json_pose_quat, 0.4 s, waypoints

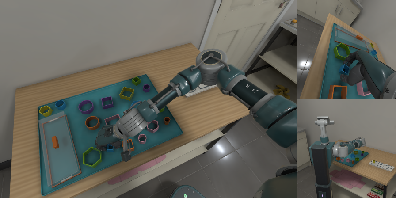R 540 70 852, 1 0 -100, 76 65 0, 34, tips 15 22 124, 24 72 125, 7 71 125, -10 40 66, -21 39 60. Base. Camera 289 151 1493, 36 -47 -80, -77 -64 3
{"arm": {"position": [0.540, 0.070, 0.852], "rotation": [0.005, 0.417, 0.909, 0.000], "gripper": 0.034, "thumb": [0.015, 0.022, 0.124], "index": [0.024, 0.072, 0.125], "middle": [0.007, 0.071, 0.125], "ring": [-0.010, 0.040, 0.066], "little": [-0.021, 0.039, 0.060]}, "base": [0.000, 0.000, 0.000]}

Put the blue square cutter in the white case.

{"arm": {"gripper": 0.022, "thumb": [0.015, 0.028, 0.124], "index": [0.024, 0.064, 0.125], "middle": [0.007, 0.063, 0.125], "ring": [-0.010, 0.040, 0.067], "little": [-0.021, 0.039, 0.059]}}
